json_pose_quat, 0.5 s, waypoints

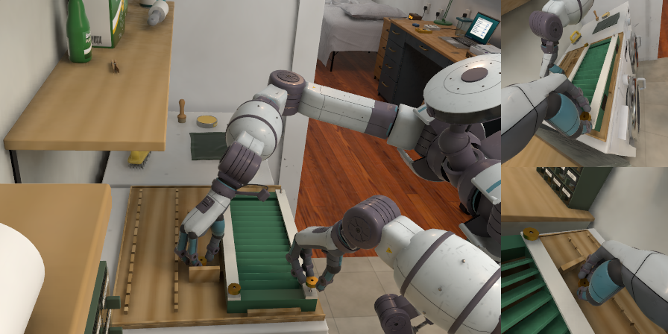R 815 99 38, 0 1 -100, 86 50 0, 18, tips 22 38 153, 34 76 154, 9 77 154. L 579 247 96, 0 0 -100, -63 78 0, 19, tips 21 -36 153, 34 -75 154, 9 -77 154. Base. Camera 873 1059 825, -14 -87 -48, -99 12 7
{"right": {"position": [0.815, 0.099, 0.038], "rotation": [0.004, -0.498, -0.867, -0.003], "gripper": 0.018, "thumb": [0.022, 0.038, 0.153], "index": [0.034, 0.076, 0.154], "middle": [0.009, 0.077, 0.154]}, "left": {"position": [0.579, 0.247, 0.096], "rotation": [0.001, -0.333, 0.943, 0.002], "gripper": 0.019, "thumb": [0.021, -0.036, 0.153], "index": [0.034, -0.075, 0.154], "middle": [0.009, -0.077, 0.154]}, "base": [0.000, 0.000, 0.000]}

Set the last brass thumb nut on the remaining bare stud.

{"right": {"position": [0.777, 0.057, 0.100], "rotation": [0.000, -0.473, -0.881, 0.000], "gripper": 0.003, "thumb": [0.022, 0.048, 0.150], "index": [0.033, 0.071, 0.152], "middle": [0.009, 0.072, 0.152]}, "left": {"position": [0.578, 0.247, 0.097], "gripper": 0.005, "thumb": [0.022, -0.045, 0.151], "index": [0.033, -0.070, 0.153], "middle": [0.009, -0.074, 0.153]}}
